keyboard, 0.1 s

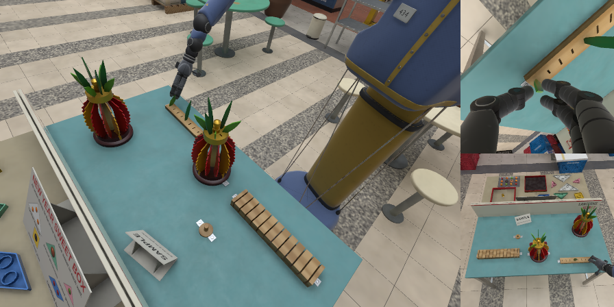R -196 734 1014, -34 85 -41, 5 -42 -90, 11, tips 0 -18 177, 15 16 178, -15 16 178. Base. Camera 813, 10 76 65, 99 -13 0

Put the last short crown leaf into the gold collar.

> x10
